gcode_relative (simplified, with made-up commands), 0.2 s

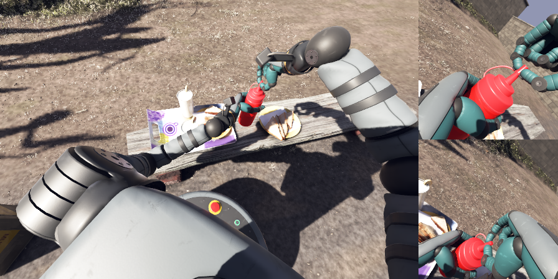R 538 102 476, 10 11 -99, 76 64 15, 0, tips 16 37 108, 19 54 111, 6 45 62, -10 43 56, -22 41 51. L 552 85 392, 64 -75 -17, -77 -64 -3, 28, tips 20 -20 122, 21 -65 124, 5 -61 125, -12 -68 121, -27 -88 109. Camera 111 37 785, 43 27 -86, 53 -85 0

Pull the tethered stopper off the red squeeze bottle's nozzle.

T1 M100 (thumb) -0.2 1.2 -0.1
T1 M100 (index) 0.1 -1.1 -1.1
T2 G91 G1 X0.0 Y0.0 Z0.0 A0.0 B0.0 C0.0 S10.3
